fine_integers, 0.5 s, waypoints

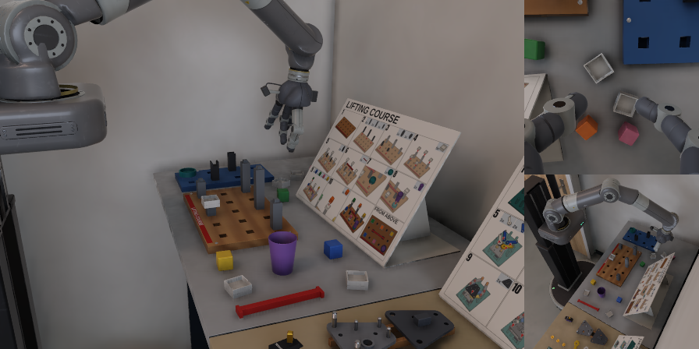R 660 288 933, -14 4 -99, 8 100 3, 50, tips 0 -38 175, 30 123 158, 0 36 178, -30 125 157. Base. Camera 165 -952 1282, 30 90 -32, 95 -32 -1
66000,28786,93265,-1214,-29926,-506,5033,0,-3783,17549,3034,12337,15826,0,3580,17777,-3034,12473,15685,0,0,0

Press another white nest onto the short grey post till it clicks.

70629,31867,87065,-5723,-30951,-641,5062,0,-3869,17541,3034,12550,15589,0,3549,17770,-3034,12470,15662,-88,1,0
